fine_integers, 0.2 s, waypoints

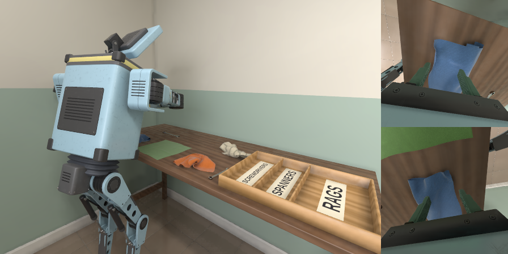R 303 97 917, 13 4 -99, -95 30 -11, 70. L 362 299 916, 14 -12 -98, 94 -30 17, 67. Base. Camera -687 -756 1246, 90 38 -22, 40 -92 2
30291,9661,91690,-17883,24258,-651,6988,36193,29925,91598,23945,17380,625,6741,0,0,0

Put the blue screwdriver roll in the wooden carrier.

34633,10940,92292,-17910,24373,135,8516,39651,27724,92108,24314,17735,-310,8088,13,-17,-2
